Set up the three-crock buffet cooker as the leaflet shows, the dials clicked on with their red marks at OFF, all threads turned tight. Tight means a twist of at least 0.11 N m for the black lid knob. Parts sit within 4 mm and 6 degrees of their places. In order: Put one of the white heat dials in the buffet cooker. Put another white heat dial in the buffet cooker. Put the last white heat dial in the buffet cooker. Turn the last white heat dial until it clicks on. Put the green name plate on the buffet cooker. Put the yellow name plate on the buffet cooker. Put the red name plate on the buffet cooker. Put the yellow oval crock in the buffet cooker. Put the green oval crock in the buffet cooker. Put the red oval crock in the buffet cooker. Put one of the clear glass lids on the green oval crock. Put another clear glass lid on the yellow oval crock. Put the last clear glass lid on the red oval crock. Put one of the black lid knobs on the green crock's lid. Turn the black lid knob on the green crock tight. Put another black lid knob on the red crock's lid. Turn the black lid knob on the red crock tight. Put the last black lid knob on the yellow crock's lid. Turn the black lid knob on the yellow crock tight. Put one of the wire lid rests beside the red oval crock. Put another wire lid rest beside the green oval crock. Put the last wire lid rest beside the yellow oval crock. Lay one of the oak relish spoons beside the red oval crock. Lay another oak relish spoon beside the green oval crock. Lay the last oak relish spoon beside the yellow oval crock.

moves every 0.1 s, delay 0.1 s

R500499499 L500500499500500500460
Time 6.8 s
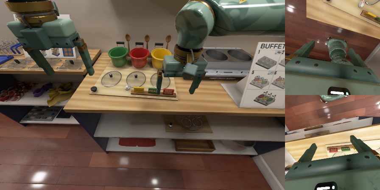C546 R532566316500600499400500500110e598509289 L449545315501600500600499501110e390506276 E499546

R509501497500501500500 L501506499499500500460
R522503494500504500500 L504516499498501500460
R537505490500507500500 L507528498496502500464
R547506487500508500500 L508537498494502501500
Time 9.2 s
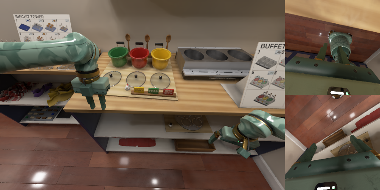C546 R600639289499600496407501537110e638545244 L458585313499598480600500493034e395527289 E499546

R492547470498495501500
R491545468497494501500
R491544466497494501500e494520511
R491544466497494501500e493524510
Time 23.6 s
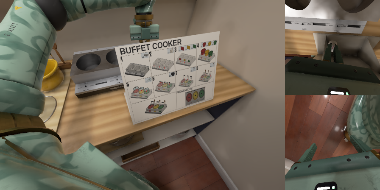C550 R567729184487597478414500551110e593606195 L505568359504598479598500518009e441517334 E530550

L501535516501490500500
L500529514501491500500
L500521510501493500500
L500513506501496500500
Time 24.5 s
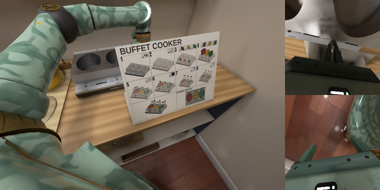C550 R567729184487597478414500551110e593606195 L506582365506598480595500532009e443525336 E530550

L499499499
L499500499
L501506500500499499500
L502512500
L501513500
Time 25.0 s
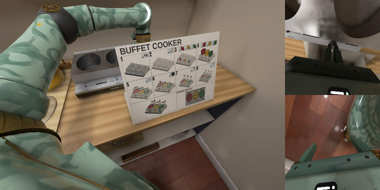C550 R567729184487597478414500551110e593606195 L506585366507598480594500533009e442526336 E530550

L500510499
L500505499
hold
hold
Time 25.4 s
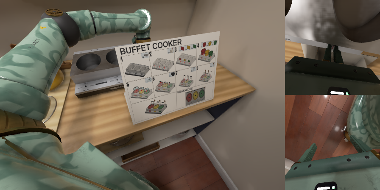C550 R567729184487597478414500551110e593606195 L506588365507598480595499533009e442528336 E530550

hold
L499503500
L499507500
L500509499
L500511499
L499512499499500500500
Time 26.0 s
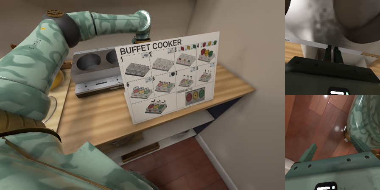C550 R567729184487597478414500551110e593606196 L506589366508598481594499533009e443529337 E530550

L499511499
L499508499
L499504499
L499501499
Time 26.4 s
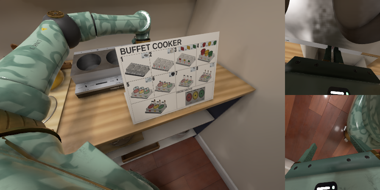C550 R567729184487597478414500551110e593606195 L506589366508598480594499533009e442529336 E530550

L499498499
L499497499
hold
hold
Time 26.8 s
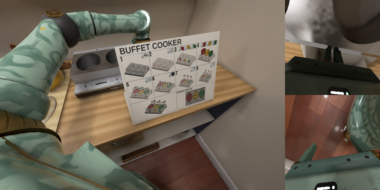C550 R567729183487597478414500551110e593606195 L506589365508598480594499533009e442528336 E530550

L499497499500500501515
hold
hold
hold
L500493500
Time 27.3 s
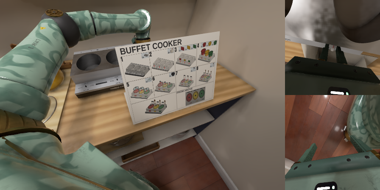C550 R567729184487597478414500551110e593606195 L506588365507598480594499533024e442528336 E530550

L500482500
L504470501502502500500
L511461504507506500500
L519458506511509500500
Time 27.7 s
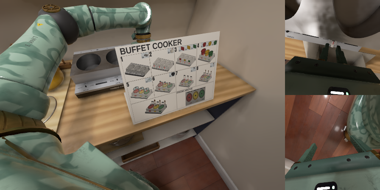C550 R567729184487597478414500551110e593606195 L507579366507598482595499531024e444522335 E530550

L523461507513511501500
L524464507513512501500
L524465508514512501500
L524466508514512501500
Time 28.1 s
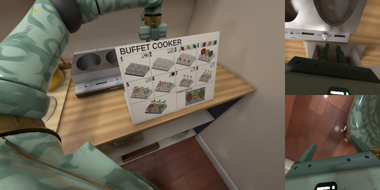C550 R567729184487597478414500551110e593606195 L517562369505600500599495514024e453514333 E530550

L525465508514512501500
L525465508514512501500
L526465508515512500500
L525466508515511500500
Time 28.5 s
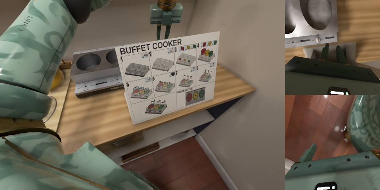C550 R567729184487597478414500551110e593606195 L528548373505598520600496495024e463509329 E530550

L524466508514511501500
L521470507512510501500
L517476505510508500500
L511483503507505500500
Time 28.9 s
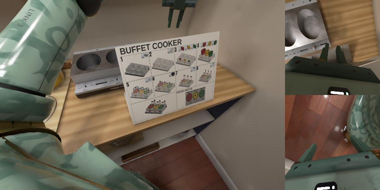C550 R567729184487597478414500551110e592606195 L538534376509592537598499479024e471505325 E530550

hold
L501498500501501500500
hold
hold
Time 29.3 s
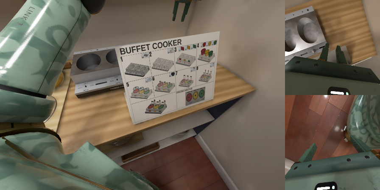C550 R567729184487597478414500551110e593606195 L540531377510591541597500475024e472504325 E530550

B498502501
B493507506
B486514513
B479522520
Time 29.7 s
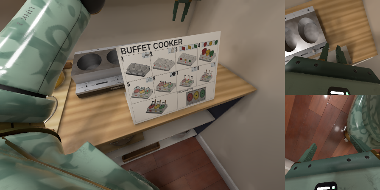C550 R567729184487597478414500551110e590606195 L540532377510591541597500475024e469504324 E530550

B473528526
B468532530
B464536534
B462539536
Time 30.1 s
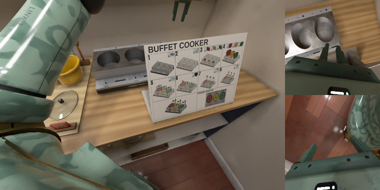C550 R567729184487597478414500551110e590606196 L540532377510591541597500475024e467504324 E530550

B462539536
B463537535
B467534532
B471529527
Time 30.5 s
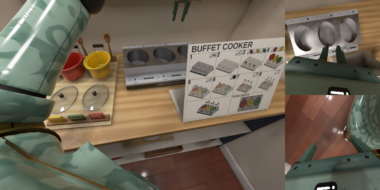C550 R567729184487597478414500551110e591606196 L540531377511591541597500475024e469504324 E530550

B477523521
B484517515
B492509508
B496505504
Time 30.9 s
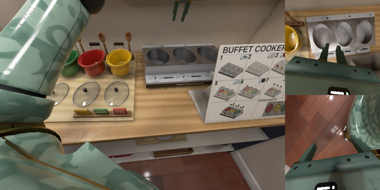C550 R568729184487597478414500551110e593606195 L540531377511591541597500475024e472504325 E530550

B495509507
B491518513
B486526519
B482533525
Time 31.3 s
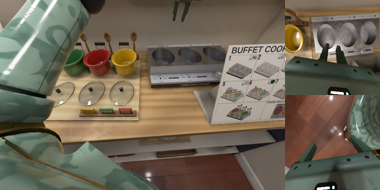C550 R567729184487597478414500551110e590606196 L540532376510591541597500475024e468504325 E530550

B479538529
B476544533
B474546535
B474546535
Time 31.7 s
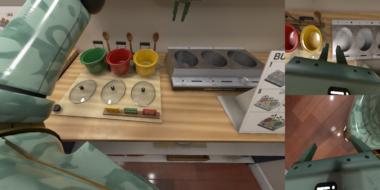C550 R567729184487597478414500551110e590606197 L540532377510591541597500475024e467504324 E530550

B475544533
B477541531
B480536527
B483530522
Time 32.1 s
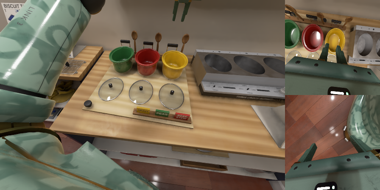C550 R567729184487597478414500551110e591606196 L540532377510591541597500475024e469504325 E530550

B488522516
B493513510
hold
hold
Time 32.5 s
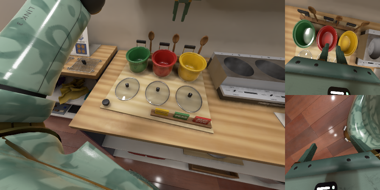C550 R568729184487597478414500551110e593606195 L540531377511591541597500475024e472504325 E530550

hold
hold
hold
hold
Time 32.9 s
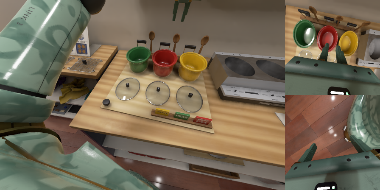C550 R567729184487597478414500551110e593606195 L540532377510591541597500475024e472504325 E530550

L501500501
L501500503
L500500503
hold
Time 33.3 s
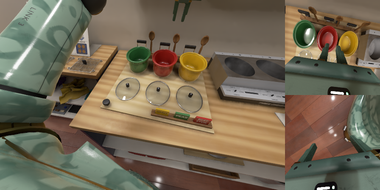C550 R567729184487597478414500551110e593606195 L540532377510591541597500475024e473505324 E530550

hold
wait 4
L499499499
hold
L499499499
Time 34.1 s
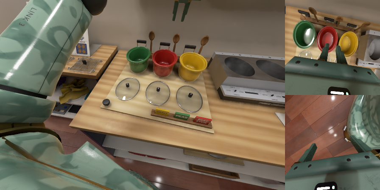C550 R567729184487597478414500551110e593606195 L540532378510591541597500475024e473505325 E530550

hold
hold
L497507491499500500500
L494516481497500501500
L490525471495500501500
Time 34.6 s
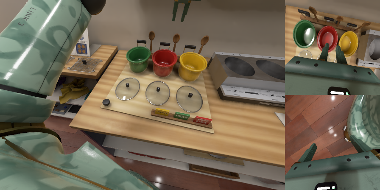C550 R567729184487597478414500551110e592606195 L539534375510591540597500475024e469505326 E530550

L489532465493500501500
L487536461492500502500
L487536460491500502500
L487536459491500502500
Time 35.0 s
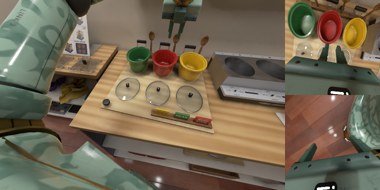C550 R567729184487597478414500551110e593606195 L534547360508595531597500475024e458507329 E530550

L486537459491500502500
L487537459491500502500
L487537459491500503500
L487537458491500503500
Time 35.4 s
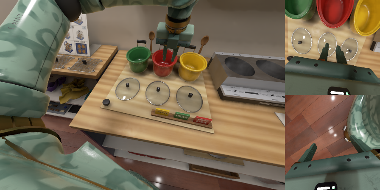C550 R567729184487597478414500551110e593606195 L528563343505598520597500475024e453511332 E530550

L487536459492500502500
L486537459492500502500
L486536459491500502500
L488531465492500502500
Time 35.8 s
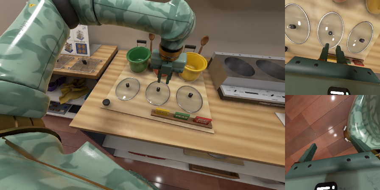C550 R567729184487597478414500551110e593606195 L522579325502600509597500475024e451516334 E530550

L491525471494500501500
L494517479496500501500
L496510487497500501500
L498505494
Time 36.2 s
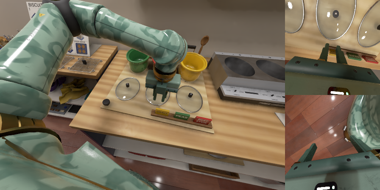C550 R567729184487597478414500551110e593606195 L519588315500600501597500475024e451520335 E530550

hold
hold
hold
hold
L499512499
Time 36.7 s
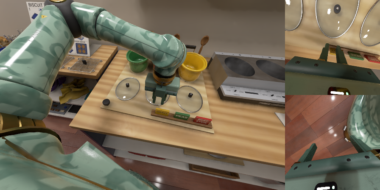C550 R567729184487597478414500551110e593606195 L519589314500600500597500475024e451520335 E530550

L499524499499500499500
L499526499
L499520500
L500513499
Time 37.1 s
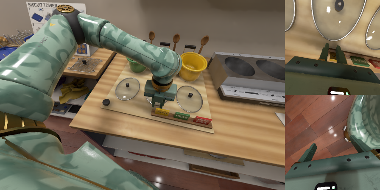C550 R567729184487597478414500551110e593606195 L518599313501600499597499476024e451527336 E530550

L500508498
L499503496
L499500493
L499499489
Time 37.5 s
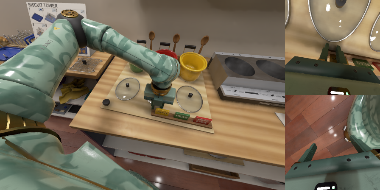C550 R567729184487597478414500551110e593606195 L518601312501600500597499476024e452528336 E530550

L499500485
L498500478
L497500475
L497500476
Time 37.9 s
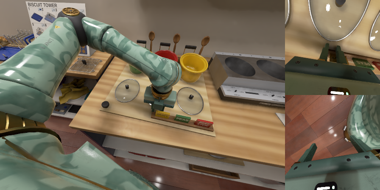C550 R567729183487597478414500551110e592606195 L518601307501600501597499476024e454527336 E530550

L498500478
L498500478
L498500477
L497500477
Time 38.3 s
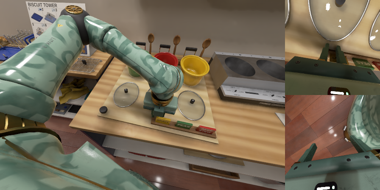C550 R567729183487597478414500551110e593606195 L517601300501600501597499476023e457526335 E530550

L497500477
L497500477
L497500477
L497500478
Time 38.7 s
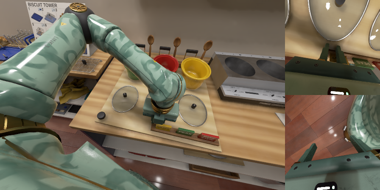C550 R567729183487597478414500551110e592606195 L517601294501600501597499476023e461524334 E530550

L496500479
L496500484e506504499
L497500490
L499500498
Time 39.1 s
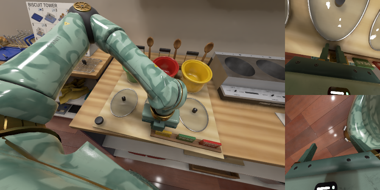C550 R567729183487597478414500551110e592606195 L516601290501600501597499476024e463525334 E530550

L500500503
L500500504
hold
hold
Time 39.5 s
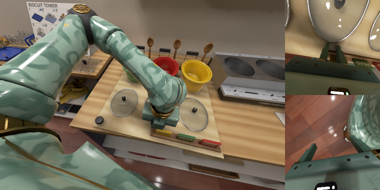C550 R567729184487597478414500551110e593606195 L516602291500600499597499476024e462525334 E530550

hold
L500488500500500500520
L500477501
L494470506500497500500
